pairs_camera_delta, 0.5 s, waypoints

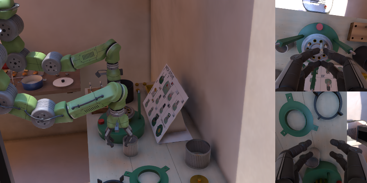R -82 225 1412, 2 88 48, -100 4 -2, 46, tips 18 -31 147, 18 31 147, -18 31 146, -18 -31 146. L -121 10 1666, 2 87 49, -25 -46 85, 5, tips 18 11 146, 18 -10 146, -18 -6 144, -18 6 144. Base. Camera 1034, -2 -88 -48

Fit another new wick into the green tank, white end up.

R: position x=+1 y=+0 z=+1 rotation rx=-0.1 ry=+0.0 rz=+0.1 grip=-1 thumb thumb_x=+0 thumb_y=+0 thumb_z=+0 index index_x=+0 index_y=+0 index_z=+1 middle middle_x=+0 middle_y=+0 middle_z=+0 ring ring_x=+0 ring_y=+0 ring_z=+0 | L: position x=+0 y=+18 z=+7 rotation rx=-0.3 ry=+0.0 rz=+0.1 grip=-5 thumb thumb_x=+0 thumb_y=-8 thumb_z=-3 index index_x=+0 index_y=+12 index_z=-6 middle middle_x=+0 middle_y=+8 middle_z=-4 ring ring_x=+0 ring_y=-8 ring_z=-4 | base forward=+0 left=+0 turn_left=+0.0
